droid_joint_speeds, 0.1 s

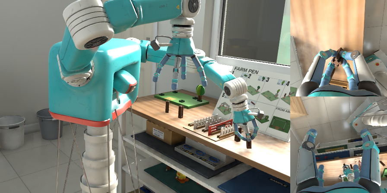R joints 114 78 -80 109 120 -98 -33, 399 -272 337, 0 0 -100, 0 100 0, 126, tips 0 -73 123, 72 0 123, 0 72 123, -72 0 123. L joints 88 20 -86 55 -104 67 -26, 633 67 54, 34 3 -94, 10 -100 0, 10, tips 0 12 122, 12 0 123, 0 -12 123, -13 0 122. Torso joints 357. Base. Camera 550 -1124 524, -28 92 -27, 96 29 2

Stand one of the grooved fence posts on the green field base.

[0.00, 0.00, 0.00, 0.00, 0.00, 0.00, 0.00, 0.00, 0.000, 0.000, 0.000, 0.000, 0.000, 0.000, 0.000, 0.000, 0.000, 0.000, 0.000, 0.000, 0.20, 0.27, 0.06, 0.53, 0.06, 0.25, 0.29, 1.00, 0.000, 0.000, 0.000, 0.000, 0.000, 0.000, 0.000, 0.000, 0.000, 0.000, 0.000, 0.000, 0.000, 0.000, 0.000, 0.00]
